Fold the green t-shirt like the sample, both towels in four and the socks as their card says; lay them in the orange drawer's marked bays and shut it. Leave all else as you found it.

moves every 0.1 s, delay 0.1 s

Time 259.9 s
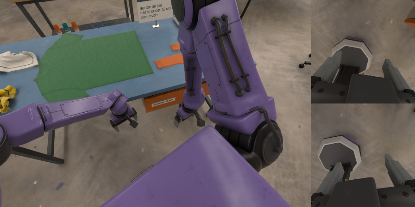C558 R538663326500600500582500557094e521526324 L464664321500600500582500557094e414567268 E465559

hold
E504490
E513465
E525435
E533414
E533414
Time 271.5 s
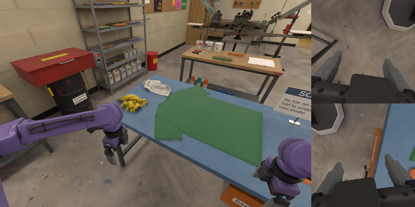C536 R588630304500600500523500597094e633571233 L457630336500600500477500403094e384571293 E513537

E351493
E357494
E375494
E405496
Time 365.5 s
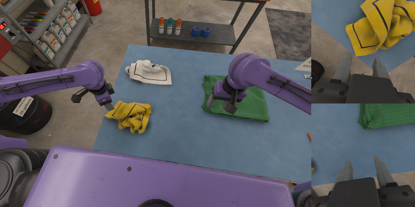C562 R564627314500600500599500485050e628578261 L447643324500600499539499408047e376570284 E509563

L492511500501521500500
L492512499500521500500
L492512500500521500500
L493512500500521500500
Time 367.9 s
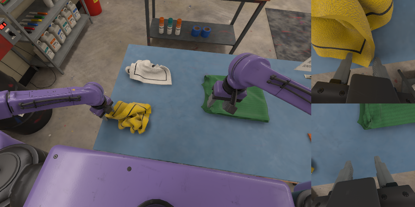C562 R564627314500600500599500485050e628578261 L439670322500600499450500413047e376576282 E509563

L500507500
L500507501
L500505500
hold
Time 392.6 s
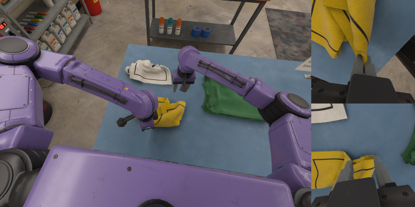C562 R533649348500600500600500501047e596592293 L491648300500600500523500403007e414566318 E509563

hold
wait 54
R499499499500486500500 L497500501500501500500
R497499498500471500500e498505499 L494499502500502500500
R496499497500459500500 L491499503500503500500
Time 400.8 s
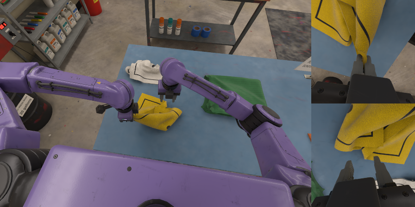C562 R516649333500600500400500501047e586607290 L473646308500600500503500400007e392567305 E509563

hold
hold
hold
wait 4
R488508495500505499497
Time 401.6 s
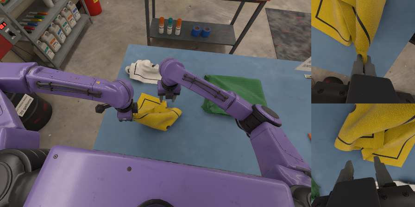C562 R515649333500600500400500497047e586607290 L472646308500600500503500400007e392566304 E509563

R476516489500510497496
R466522485500513495500e471506505
R466523485500513495500e469507504
R476521489500509497500e477508500
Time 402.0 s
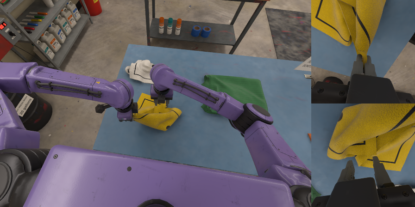C562 R507654329504600499400504508043e581608291 L472646308500600500503500400007e392567305 E509563

R488519493500505499500e488508497
R498517497e496509495
R501517498e499509494
R500517499e499508494
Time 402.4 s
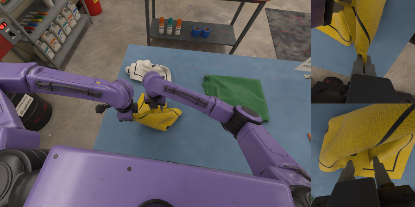C562 R503661327506600499401506515043e575611291 L472646308500600500503500400007e392567305 E509563

R499517498e499508494
R499517498e498508495
R500516498
R501511499
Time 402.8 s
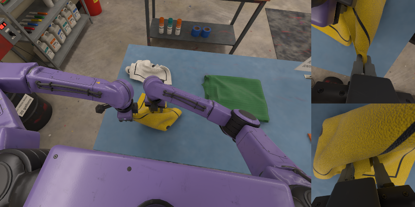C562 R503667326506600499401506515043e574613289 L472646308500600500503500400007e392567305 E509563

hold
hold
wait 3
R502501499500500500494
R503501499500500500490
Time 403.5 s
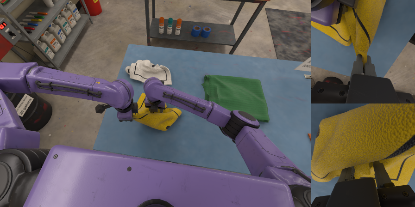C562 R503669326506600499401506515043e574614288 L472646308500600500503500400007e392567305 E509563

R504501499500500500493
R504501500500500500490
R504501500
R504501500500500500495
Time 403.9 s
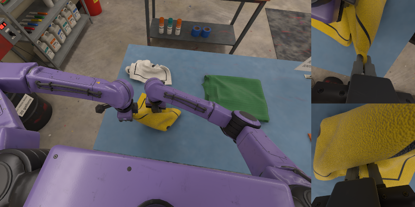C562 R504669326506600499401506515024e575614288 L472646308500600500503500400007e392567305 E509563

R505501500
R505501500500500499493
R505501499
R505501499500500499492
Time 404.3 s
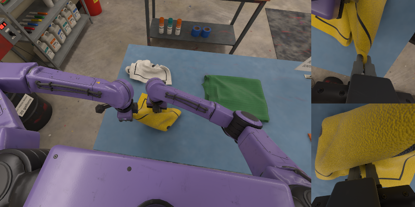C562 R505669326505600499401505515015e576614288 L472646308500600500503500400007e392567305 E509563

R505501499500500500492
R504501500500500500494
R503501500499500500494
R502501500499500500494
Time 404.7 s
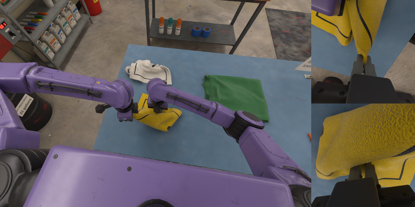C562 R506669326506600499401506515013e578614288 L472646308500600500503500400007e392567305 E509563

hold
hold
hold
R501500500500500499507
R501500501500500499510
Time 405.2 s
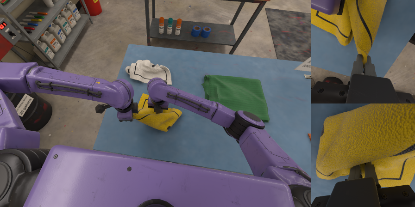C562 R506669326505600499401505515013e578614288 L472646308500600500503500400007e392567305 E509563

R500500501500500500505
R499499501500500500500e498502498
L496499498
R499499500 L492500497
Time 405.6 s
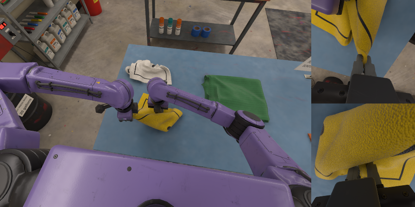C562 R506669326506600499401506515019e577614288 L472646308500600500503500400007e392567305 E509563

R500499500 L489500496
L488500496
R500499500 L488500495
R501499500 L488500496
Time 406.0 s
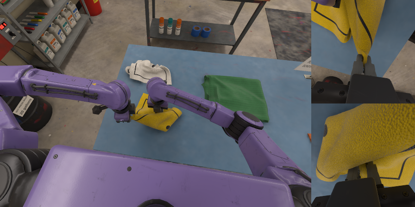C562 R506668326506600499401506515019e577614288 L469646307500600500503500400007e389567302 E509563

L492500497
hold
R500500500 L499499499
hold
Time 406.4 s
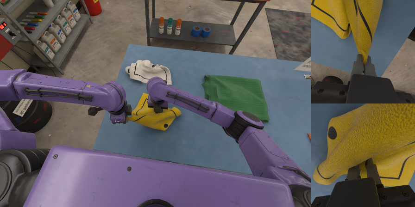C562 R506668326506600499401506515019e577614288 L466646306500600500503500400007e386567298 E509563

hold
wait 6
R500500498501500501500
R499499497501500502503
R499499496501500503500
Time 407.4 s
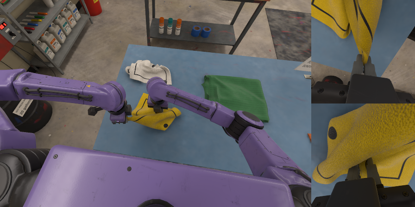C562 R506668326506600499401506515019e577614288 L466646306500600500503500400007e386567298 E509563

R498498496500500503500 L500500500
R499498495500500503500
R499498496500500503500
hold
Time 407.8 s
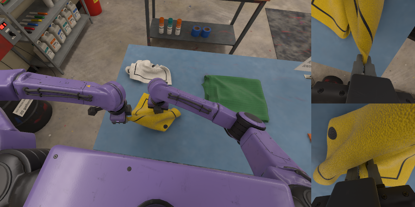C562 R505667324502600500401502515022e579615287 L466646306500600500503500400007e386567298 E509563

hold
R499500499500500501500
hold
R500500500
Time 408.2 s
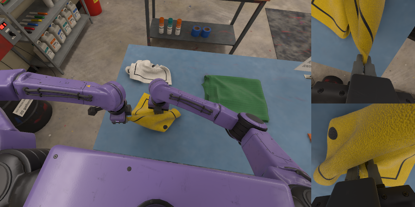C562 R505667324500600500401500515022e580615286 L466646306500600500503500400007e386567298 E509563

hold
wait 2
R500500500500500500495
hold
hold
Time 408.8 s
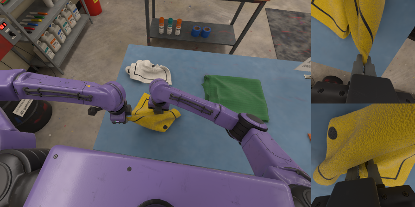C562 R505667324500600500401500515022e580615286 L466646306500600500503500400007e386567298 E509563

hold
R500499500500500500494
R501499500
R501500500500500500494
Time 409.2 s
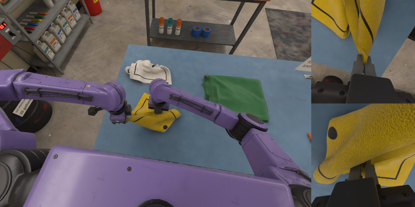C562 R505667324500600500401500515013e580615286 L466646306500600500503500400007e386567298 E509563

R501500499500500500494
hold
hold
hold
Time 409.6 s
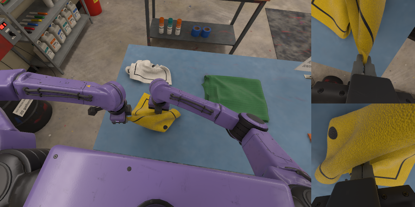C562 R505667324500600500401500515006e581615286 L466646306500600500503500400007e386567298 E509563

R500500500500500500490
hold
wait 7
R502491501500503500500e501499501 L501495500e499501499
R503482501500507500500e503495504 L501490501500501500500
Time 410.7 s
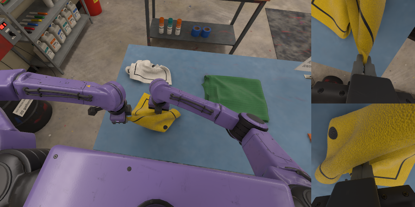C562 R505667324500600500401500514005e580615286 L466646306500600500503500400007e386567298 E509563

R505475502500509500500e505490506 L502487502500502500500
R505474502500510499500e505487508 L502486502
R505473502500510499500e505486508 L502486502500502500500
R505473502500510500500 L503485503
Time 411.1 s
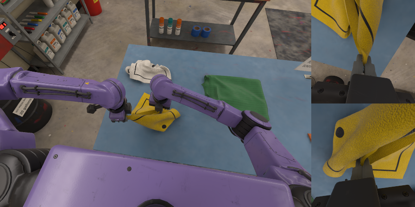C562 R507660324500600500403500523004e582612288 L467643306500600500501500400007e386566298 E509563

R508471503500512500500 L504483505500502500500
R512470503499515500500 L507480507
R515468504499518500500e513478508 L508478509500502501500
R515468504499519500500e513478507 L509477510
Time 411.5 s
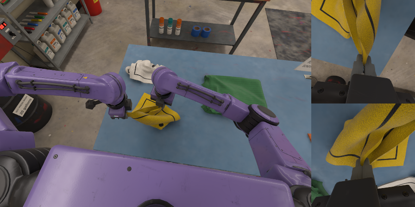C562 R509650325500600500407500537004e585606291 L468637308500600500499500400007e387563298 E509563

R515467505500519500500e513477507 L509477510499502500500
R515467505500518499500e513474507 L509476510
R515467504500518499500e514473506 L508477510500502500500
R515468504499518500500e513472505 L509477510
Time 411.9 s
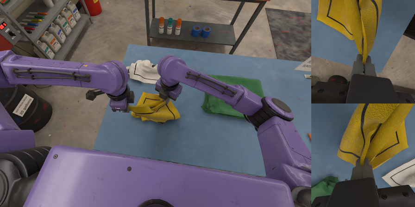C562 R514638327500600500418500557004e590598293 L471628311500600500497500400007e389559300 E509563

R515468504500519500500e512472504 L509477510500502500500
R515468505500519500500 L509476510
R515467504500518500500 L508476510500502500500
R515468504499518500500 L508477510
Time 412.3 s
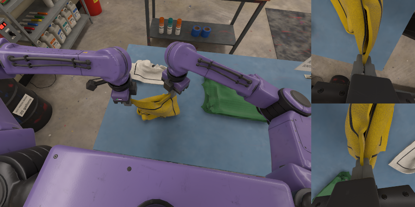C562 R520627328500600500433500574004e595588294 L474620315500600500495500400007e392555302 E509563

R515467504499518500500e512471499 L508477509500502500500
R516467505500519500500e511471498 L509476510
R519465506500519500500e512470496 L511472515500502500500
R521463507500519499500e512469495 L514468521500502500500e516487508
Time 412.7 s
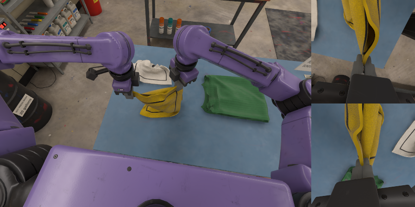C562 R525615330499600500450500587004e599578294 L477612318500600500493500400007e395550303 E509563

R523461508499519499500e512468493 L516464525500502500500e519485509
R524460508500519499500e511468492 L517464526500502500500e521485509
R524460509500519500500e511468490 L517463526500503500500e522483508
R524460508500519500500e510469490 L517463526e523483507
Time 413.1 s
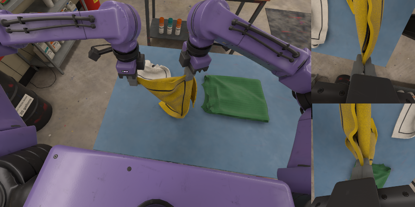C562 R533602332500600500472500596004e603567292 L482600326500600500491500400007e401545306 E509563

R524460508500519500500e508469489 L516463526500502500500e524484506
R524460507500519500500e506470489 L516463526500502500500e525484506
R524460508500519500500e505470488 L516463526500503500500e526485505
R523460508500518500500e502471489 L516463525e526484504
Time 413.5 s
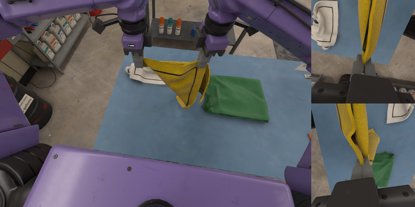C562 R541588335500600500494500600004e607556288 L488587336500600499488499401007e409539308 E509563

R518461509500513499500e497473492 L513463522e524484501
R512461509500507499500e492474496 L508462518e520484499
R507461509500503499500e489475498 L505461515501500500500e518484497
R506461509500502500500 L503461514
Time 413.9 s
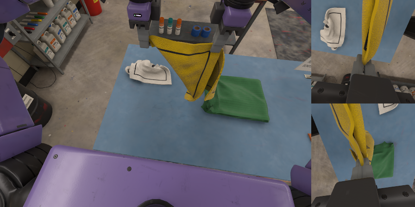C562 R547574338500600500511500599004e606547285 L493574344500600499486499401007e418533309 E509563

R506461510 L503461513
R507461510500502500500e484469494 L504461513
R507461510e481467492 L505461513
R507463509e480468491 L504463513
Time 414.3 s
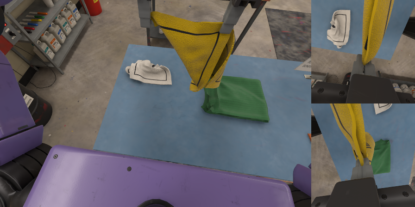C562 R550560342499600499513501599004e602538284 L495560348500600499486499401007e425527307 E509563

R505474506501501499500e485478493 L502475509
L500487504
R501497501
L499500501
